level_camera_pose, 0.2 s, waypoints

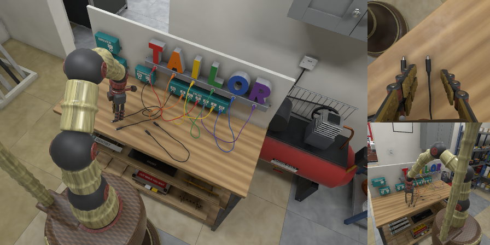R -251 1108 807, -14 99 -7, -49 -1 87, 46. Base. Camera 1164, 7 82 57, 100 -9 0
R437777452486599493451499587046 B500500500

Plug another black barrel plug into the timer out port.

R437781452488599493451500587022
